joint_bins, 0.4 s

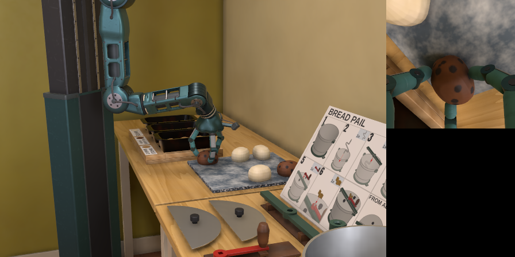R joints -22 -8 109 38 -80 130, 301 180 46, -12 7 -99, -26 -97 -4, 59, tips 0 -38 152, 32 19 153, -33 19 152. Torso joints 745. Base. Camera 1064 -1164 529, -51 83 -24, 86 52 -1

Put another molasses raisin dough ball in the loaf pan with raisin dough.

128 129 140 127 118 136 70 128 129 128 128 128 128 128 128 128 128 128 128 128
